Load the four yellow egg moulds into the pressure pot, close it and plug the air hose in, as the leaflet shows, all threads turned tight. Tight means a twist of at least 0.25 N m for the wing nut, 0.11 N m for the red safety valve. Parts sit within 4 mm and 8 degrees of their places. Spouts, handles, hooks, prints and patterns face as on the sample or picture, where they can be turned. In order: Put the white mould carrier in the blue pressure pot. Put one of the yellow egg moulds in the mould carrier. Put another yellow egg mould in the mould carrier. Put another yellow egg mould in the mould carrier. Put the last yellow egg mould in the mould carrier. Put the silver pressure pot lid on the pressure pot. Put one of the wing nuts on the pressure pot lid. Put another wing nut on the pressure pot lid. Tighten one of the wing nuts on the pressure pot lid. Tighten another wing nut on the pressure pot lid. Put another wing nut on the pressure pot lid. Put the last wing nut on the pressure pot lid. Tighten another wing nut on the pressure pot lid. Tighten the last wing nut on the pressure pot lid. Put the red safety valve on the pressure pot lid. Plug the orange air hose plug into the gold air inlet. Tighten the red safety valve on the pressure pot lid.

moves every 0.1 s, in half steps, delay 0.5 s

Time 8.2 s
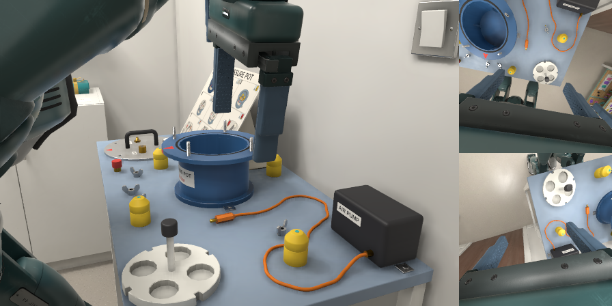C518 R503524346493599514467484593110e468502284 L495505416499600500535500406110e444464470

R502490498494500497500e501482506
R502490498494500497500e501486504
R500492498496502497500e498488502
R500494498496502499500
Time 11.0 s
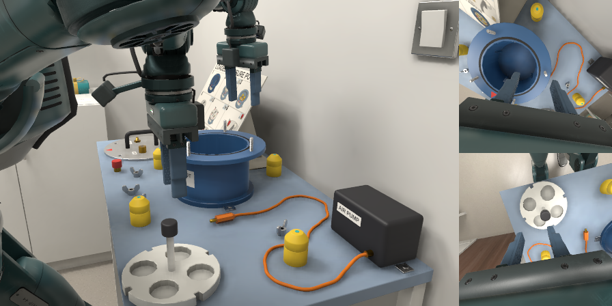C518 R479557380501600499465501593044e487488307 L507541466506600508573501431058e439477499

L506524533502492498500
L504510514500496500500
R500500500
hold
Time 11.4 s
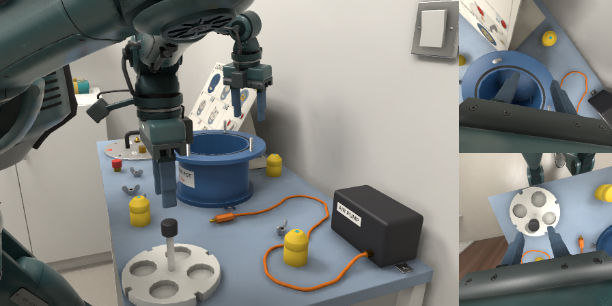C518 R475563385501600499465501594044e492487315 L511556486507599512584500446058e439486505

hold
hold
hold
B499499500
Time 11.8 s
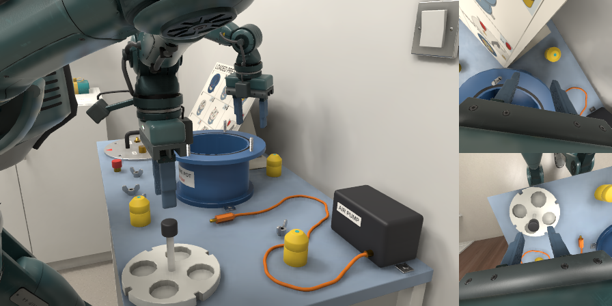C518 R475563385501600500465501593044e491487315 L513560492507599513587500451058e439488506

B496496500
B493494500
hold
hold
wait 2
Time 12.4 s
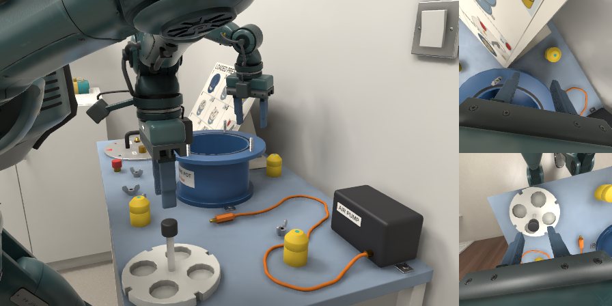C518 R475563385501600499465501593044e491487314 L513560492507599513587500451058e439488505

hold
R502510502 L510502503
R505522505 L523506507
R509542507500500502500 L546510512
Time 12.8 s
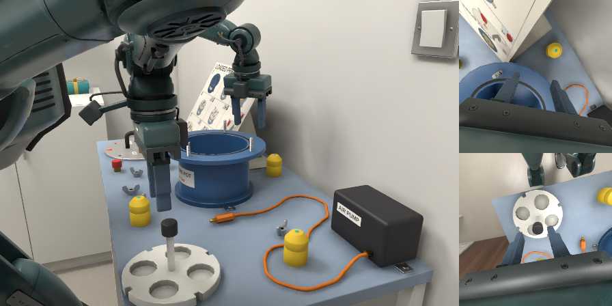C518 R474563382501600500465501593044e490487313 L512560489507599513587500451058e438488504

R509556507502500502500 L561512516
R506562503 L561516516
R502554502 L549522516
R500540502 L530538514
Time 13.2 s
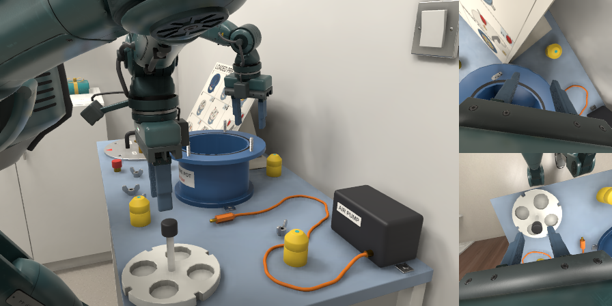C518 R474564383501600499465501593044e491488314 L513560490507599513587500451058e439489503

R500528502e507508507 L516556512502500498500
R500514500 L508572511
L508580511
R500500500500500502500 L505576509
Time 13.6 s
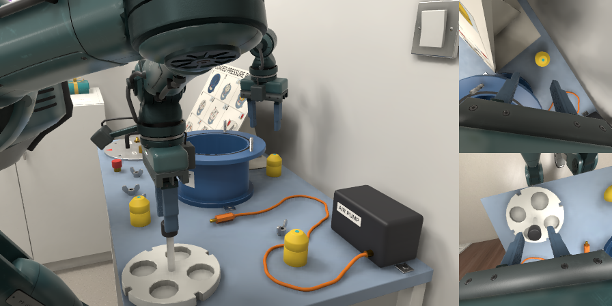C518 R476575384500600500465500594044e494495317 L525563493507599513587500451058e448497495

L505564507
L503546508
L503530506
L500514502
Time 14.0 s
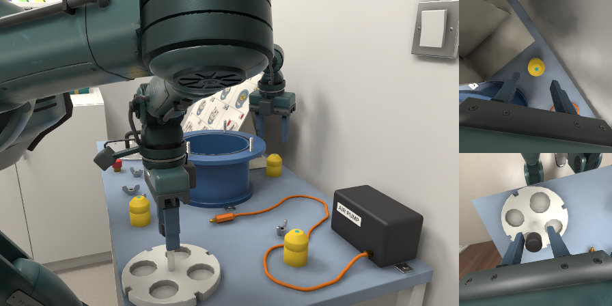C518 R476581384500600500464500593044e495496318 L528575496508599514587500451058e451506492

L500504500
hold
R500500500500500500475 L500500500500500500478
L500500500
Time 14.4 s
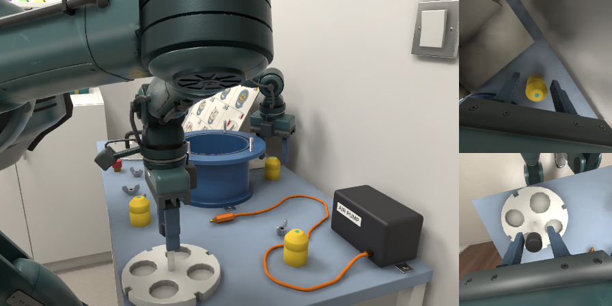C518 R476581384500600500464500593044e495496318 L529588497508599514587500451058e452513490

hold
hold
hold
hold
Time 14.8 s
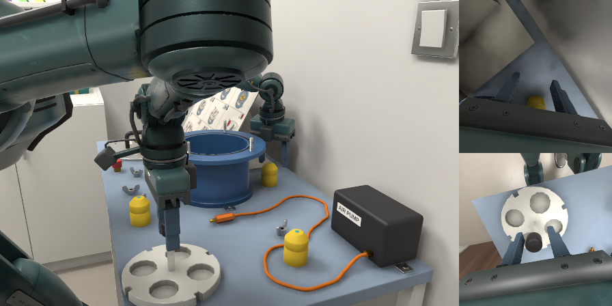C518 R476581384500600500464500593044e495496318 L529589497508599514587500451058e452514490

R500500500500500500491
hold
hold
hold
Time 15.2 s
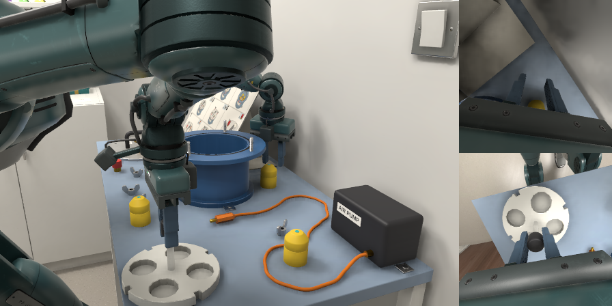C518 R476581384500600500464500593025e495496318 L529589497508599514587500451036e452514490

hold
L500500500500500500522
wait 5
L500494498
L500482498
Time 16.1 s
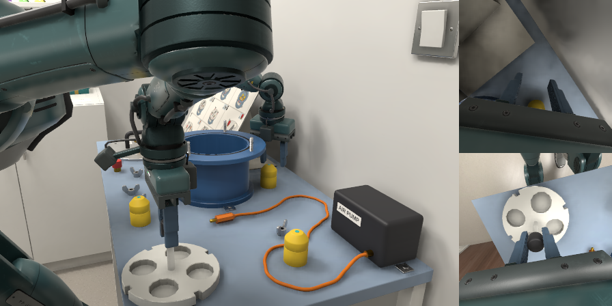C518 R476581384500600500464500593025e495496318 L529589497508599514587500451053e452514490

L497460496
L495438493
L497434490
L497450492500500502500
L497472496
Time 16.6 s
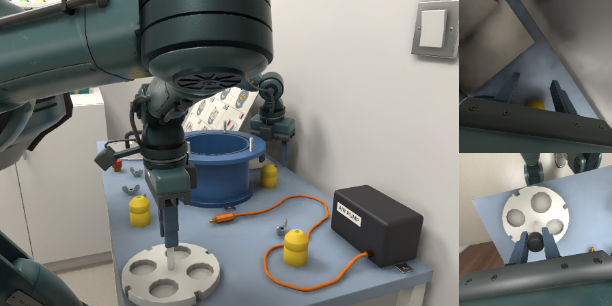C518 R476581384500600500464500593025e495496318 L529587497508599514587500451058e452513491

L500488498
hold
hold
hold
